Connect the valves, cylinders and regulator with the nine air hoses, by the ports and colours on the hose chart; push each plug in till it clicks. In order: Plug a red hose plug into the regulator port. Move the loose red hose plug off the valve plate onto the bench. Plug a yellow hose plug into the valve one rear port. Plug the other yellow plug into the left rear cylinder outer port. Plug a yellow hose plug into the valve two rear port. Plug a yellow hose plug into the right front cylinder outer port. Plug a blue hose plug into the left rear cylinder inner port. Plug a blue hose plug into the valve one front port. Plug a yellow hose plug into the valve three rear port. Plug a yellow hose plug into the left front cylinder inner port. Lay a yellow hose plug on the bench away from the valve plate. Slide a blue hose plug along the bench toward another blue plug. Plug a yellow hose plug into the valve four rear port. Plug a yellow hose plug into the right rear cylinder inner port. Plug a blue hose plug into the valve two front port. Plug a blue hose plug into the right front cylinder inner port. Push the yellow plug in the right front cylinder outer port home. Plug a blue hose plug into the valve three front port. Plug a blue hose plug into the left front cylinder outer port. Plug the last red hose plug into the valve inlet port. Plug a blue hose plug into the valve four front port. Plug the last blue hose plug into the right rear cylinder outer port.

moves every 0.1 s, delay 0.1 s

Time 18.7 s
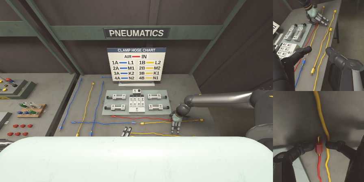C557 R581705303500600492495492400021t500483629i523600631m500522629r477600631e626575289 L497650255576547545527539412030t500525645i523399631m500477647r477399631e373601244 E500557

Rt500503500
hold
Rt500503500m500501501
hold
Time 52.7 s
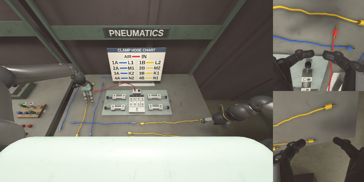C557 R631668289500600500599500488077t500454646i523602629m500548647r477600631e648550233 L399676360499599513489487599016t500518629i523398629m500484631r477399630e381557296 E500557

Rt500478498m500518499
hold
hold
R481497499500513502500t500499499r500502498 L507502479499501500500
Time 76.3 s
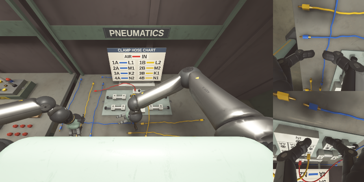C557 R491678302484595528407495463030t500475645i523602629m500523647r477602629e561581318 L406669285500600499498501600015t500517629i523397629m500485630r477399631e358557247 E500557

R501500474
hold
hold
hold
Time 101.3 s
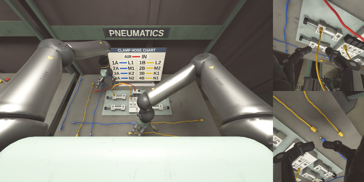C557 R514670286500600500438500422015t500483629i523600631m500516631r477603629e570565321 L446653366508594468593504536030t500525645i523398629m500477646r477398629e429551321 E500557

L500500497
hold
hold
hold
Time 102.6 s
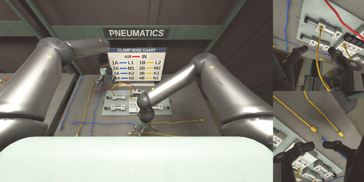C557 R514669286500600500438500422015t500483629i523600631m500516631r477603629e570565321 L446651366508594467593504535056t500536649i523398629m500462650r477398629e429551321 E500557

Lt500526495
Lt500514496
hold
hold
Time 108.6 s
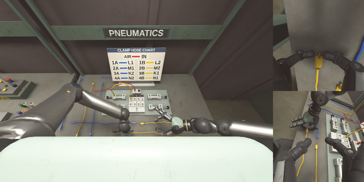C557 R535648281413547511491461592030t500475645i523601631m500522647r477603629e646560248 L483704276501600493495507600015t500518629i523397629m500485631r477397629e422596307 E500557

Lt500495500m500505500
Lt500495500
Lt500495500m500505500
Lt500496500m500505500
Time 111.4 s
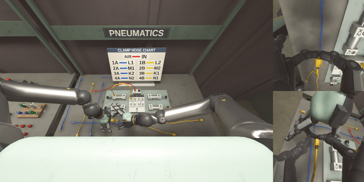C557 R465656290413547511491462592030t500475645i523601631m500522647r477603629e601600296 L453670293517598500498500600000t500510628i523423645m500494630r477414642e376563289 E500557

hold
hold
R502500500 Lr500503501
hold
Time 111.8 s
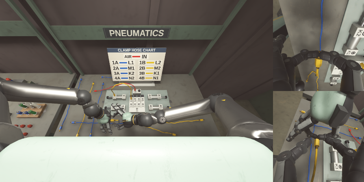C557 R465656290413547511491462592030t500475645i523601631m500522647r477603629e601599296 L454670293517598500498500600000t500510628i523423645m500494630r477418643e376563289 E500557

hold
Lr500503501
hold
R499503499503500500500
R497511501508500501500
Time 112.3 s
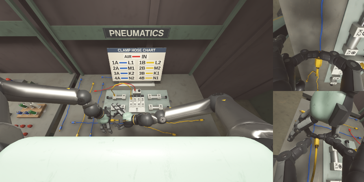C557 R466656290413547511491462592030t500475645i523601631m500522647r477603629e601599296 L454670293517598500498500600000t500510628i523423645m500494630r477422645e376563289 E500557

R495517502511500502500
R494518502512499502500
R495519502512499501500
R495518502512500501500e488513494
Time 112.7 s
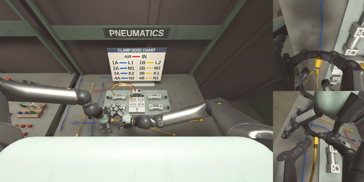C557 R463663291412544517491449585030t500475645i523601631m500522647r477603629e598605293 L454670293517598500498500600000t500510628i523423645m500494630r477422645e376563289 E500557

R496514501510501501500
R498506500
hold
hold
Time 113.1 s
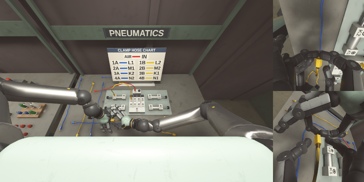C557 R462668292411540522491438578030t500475645i523601631m500522647r477603629e595609290 L454670293517598500498500600000t500510628i523423645m500494630r477422645e376563289 E500557

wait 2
Rt500502500i500502498m500498500
Rt500506500m500494500
Rt500509500m500491500
Rt500511500m500494500
Rt500506500m500494500
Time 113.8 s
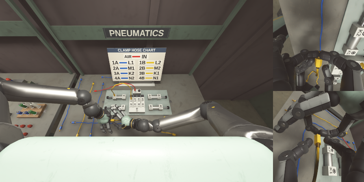C557 R462668292411540523492438578021t500479645i523600631m500518647r477603629e595609290 L454671293517598500498500600000t500510628i523423645m500494630r477422645e376563289 E500557

Rt500501499m500498499
Rt500507497i500501499m500488495r500498502
Rt500515492i500498502m500477488r500494505
Rt500523488i500495504m500468481
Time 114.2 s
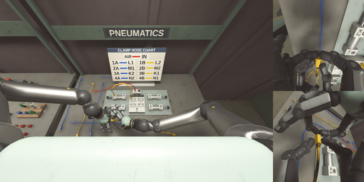C557 R462668292411540522492438578010t500484645i523600632m500512646r477602630e595609290 L454670294517598500498500600000t500510628i523423645m500494630r477422645e376563289 E500557

Rt500528484i500493505m500463475r500494505
Rt500529483i500493505m500461472r500494505
Rt500529483i500493505m500460471r500494505
Ri500493504m500459470r500493505
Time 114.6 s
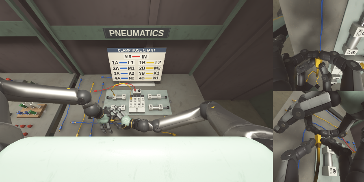C557 R461668292411540522492438578008t500485644i523592637m500511645r477595636e595610290 L454670293518598500498500600000t500510628i523423645m500494630r477422645e376563289 E500557

Rt500530482i500493504
hold
Ri500494503r500497502 Lt500487491m500522483
Lt500495497m500509495
Ri500495502r500497501 Lt500501500m500501500
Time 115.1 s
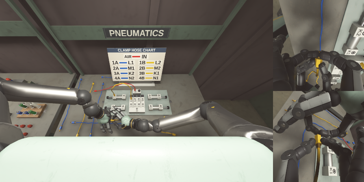C557 R461668292411540523492438578008t500486644i523584642m500511645r477588640e595610290 L454670293518598500498500600000t500510628i523423645m500494630r477422645e376563289 E500557

Ri500496502r500499500 Lm500499500
Rt500529483r500499501 Lt500501500
Rr500496502 Lm500499500
Rr500497502 Lt500503500i500498499m500496500r500498499
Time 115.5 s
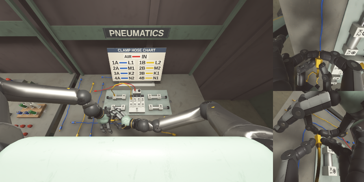C557 R462669292411540523492438578007t500486643i523579645m500511645r477586641e595610290 L454670293517598500498500600000t500511628i523423645m500493630r477422645e376563289 E500557

Rr500500499 Lt500508500i500491495m500491500r500491495
Rr500499500 Lt500509501i500486492m500490500r500483491
Lt500505500i500482489m500494500r500484490
Rr500496502 Lt500501500i500486491m500498500r500488492
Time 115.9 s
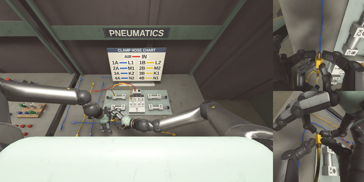C557 R462668292411540523492438578007t500486643i523578645m500511645r477583643e595609290 L454670293517598500498500600013t500517629i523415641m500486630r477414641e376563289 E500557

Lt500499500r500491493
Li500494496r500493494
Rr500497501 Li500495497r500495496
L500499499t500499500i500497497
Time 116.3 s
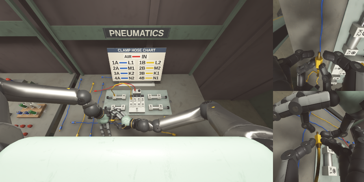C557 R462668292411540523492438578007t500486643i523578645m500511645r477580644e595609290 L454670293517598500498500600016t500518629i523401632m500484630r477400631e376563289 E500557

L493498499
R502500499501499500500 L484498498i500498498
R506499499502499498500 L478497496500500502500i500498498
R511499499504499495500 L475497493500500504500
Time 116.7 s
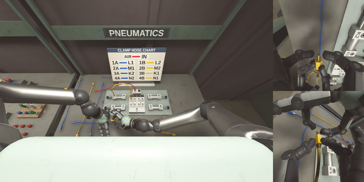C557 R462668292411540522491438578007t500486643i523578645m500511645r477578645e595609290 L450670293517598500498500600016t500517629i523401632m500484630r477397629e373562286 E500557

R516500498511496489500 L469496490500500506500
R520502498518493483500 L461496488500500508500e483498471
R521502498520491479500e503483515 L456496486500500509500i500497498e483498468
R521503498520490477500e499482517 L458496485500500509500
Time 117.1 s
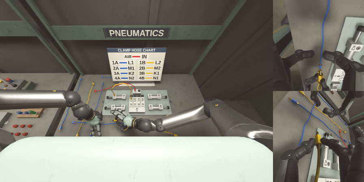C557 R468669292417550524477429566007t500486643i523578645m500511645r477578645e598605293 L436669290509600500498500600016t500517629i523402633m500484630r477397629e367560275 E500557

R520503499519489477500e496482518 L474497490500500506500i500496496
R520504498517488477500e494483518
R521504499516486477500e491482519 L500499499
R521504499515485477500e488482519 L502499500500500501500
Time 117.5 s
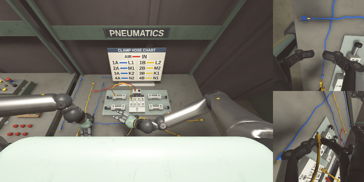C557 R479671292435570529439429534007t500486643i523578645m500511645r477578645e596596302 L424668286501600500498500600016t500517629i523398630m500484630r477397629e363558267 E500557

R521504498514485476500
R520503497512484476500
R519503498510484476500
R519504498509484477500e471499511
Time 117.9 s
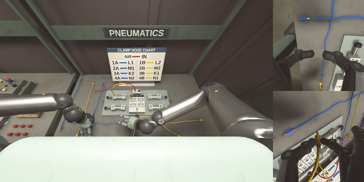C557 R486673292451582530415447507007t500486643i523578645m500511645r477578645e591591307 L424668286500600500498500600016t500517629i523398629m500484630r477397629e363558267 E500557

R519505499507483477500e460497515
R520505500506483477500e455498513
R519504509505484478500
R517503522503486480500e476494508
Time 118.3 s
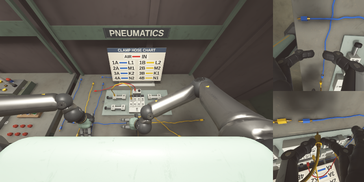C557 R495675291471591531405478477007t500486643i523578645m500511645r477578645e577590312 L424668286500600500498500600016t500517629i523398629m500484630r477397629e363558268 E500557

R512502532501491486500e495492505
R506501538e510489504
R503500541e515486504
R502499542m500458469e514487503
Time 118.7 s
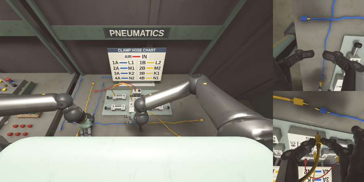C557 R500676305485594531407497463007t500486643i523578645m500511645r477578645e575586315 L424668286500600500498500600016t500517629i523398629m500484630r477397629e364558268 E500557

R501498542e511487503
R501498542e508488503
R502499541e506490503 L500499499
R502498542e504491503
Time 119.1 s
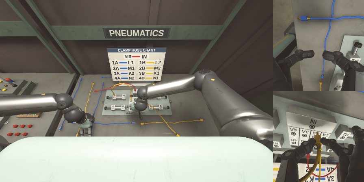C557 R499676323485594531407497464007t500486643i523578645m500511645r477578645e579581316 L424668286500600500498500600016t500517629i523398629m500484630r477397629e363558267 E500557

R501500541e500492503
R500502537
R498506530
R497509522
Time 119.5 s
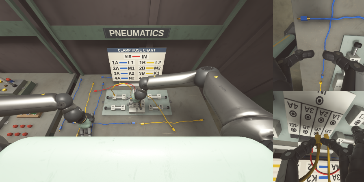C557 R499677341485594531407497464007t500486643i523578645m500511645r477578645e579578317 L424668286500600500498500600016t500517629i523398629m500484630r477397629e363558267 E500557

R498507512
R499502504
hold
hold
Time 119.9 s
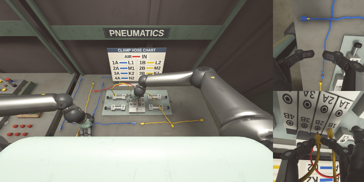C557 R498680348485594531407497464007t500486643i523578645m500511645r477578645e577579317 L424668285500600500498500600016t500517629i523398629m500484630r477397629e363558267 E500557

hold
hold
hold
L502499499
R502499499
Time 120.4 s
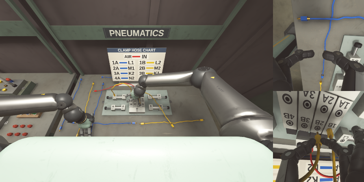C557 R498680348485594531407497464007t500486643i523578645m500511645r477578645e577579317 L424668286500600500498500600016t500517629i523398629m500484630r477397629e363558267 E500557

hold
hold
hold
hold
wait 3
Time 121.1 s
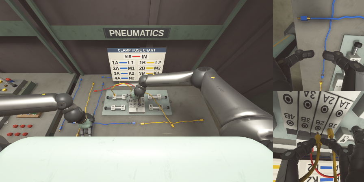C557 R498680348485594531407497464007t500486643i523578645m500511645r477578645e577579317 L424668285500600500498500600016t500517629i523398629m500484630r477397629e363558268 E500557

hold
hold
hold
hold
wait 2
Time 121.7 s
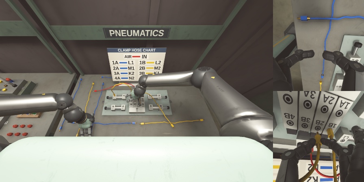C557 R498680348485594531407497464007t500486643i523578645m500511645r477578645e577579317 L424668286500600500498500600016t500517629i523398629m500484630r477397629e363558268 E500557

hold
hold
hold
R501503498498500501500
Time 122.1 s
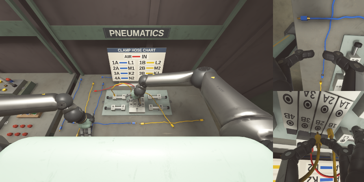C557 R498680348485594531407497464007t500486643i523578645m500511645r477578645e577579317 L424668286500600500498500600016t500517629i523398629m500484630r477397629e363558268 E500557

R500506497497500501500
R501506498
R501504499
R501503498
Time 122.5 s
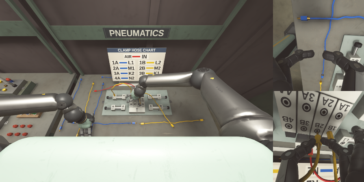C557 R498682348484595528407496464007t500486643i523578645m500511645r477578645e577580317 L424668285500600500498500600016t500517629i523398629m500484630r477397629e363558267 E500557

R501504498
R501505499
R501504499
R501502499
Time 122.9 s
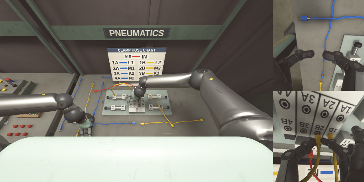C557 R498684348484595528407496464007t500486643i523578645m500511645r477578645e576581316 L424668286500600500498500600016t500517629i523398629m500484630r477397629e363558268 E500557

R501502499
hold
hold
R501504499
R501508498
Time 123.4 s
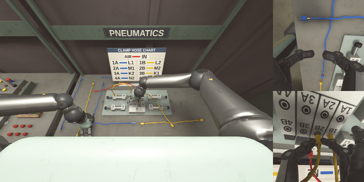C557 R498685348484595529407496464007t500486643i523578645m500511645r477578645e576581317 L424668286500600500498500600016t500517629i523398629m500484630r477397629e363558268 E500557

R502510498
R502509498
R502511497
R502513497499500500500
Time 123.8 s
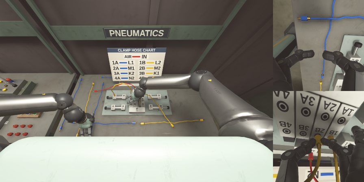C557 R498687348484594529407496464007t500486643i523578645m500511645r477578645e576583317 L424668286500600500498500600016t500517629i523398629m500484630r477397629e363558268 E500557

R502513498
hold
R502509497
hold
hold
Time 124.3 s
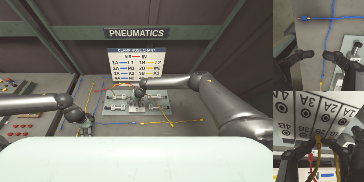C557 R498688348484594529407495464007t500486643i523578645m500511645r477578645e576583316 L424668286500600500498500600016t500517629i523398629m500484630r477397629e363558268 E500557

R501505498t500526486i500502499m500462474r500502499
R501502498t500512495i500512494m500479489r500512494
Rt500495501i500519488m500502500r500521487
R501501498t500489502m500511502
R501496498t500489502i500512491m500513502r500513491
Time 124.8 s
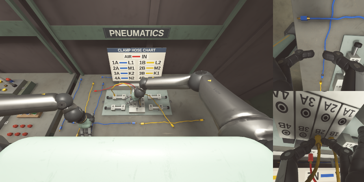C557 R498688347484595528407495464011t500484643i523591638m500513645r477592637e576583316 L424668286500600500498500600016t500517629i523398629m500484630r477397629e363558268 E500557

R501489497t500490501i500509493m500511501r500508494e501492503
R503483493t500496500m500504500
R506481488t500499500
R506483480t500501500m500499500
